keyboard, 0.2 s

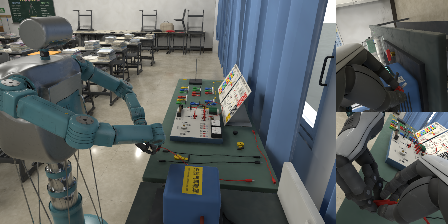R -57 615 1001, -15 96 24, 34 -18 92, 9, tips 15 34 125, 24 58 126, 7 58 126. L -74 629 1010, 73 57 -38, 46 0 89, 1, tips 17 -36 125, 16 -59 126, 7 -44 67. Base. Camera 759, 0 39 92, 100 0 0

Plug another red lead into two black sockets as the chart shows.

R> x9 thumb 0 -2 -1 index 0 -2 0 middle 0 2 0 L> x1 index 0 1 -1
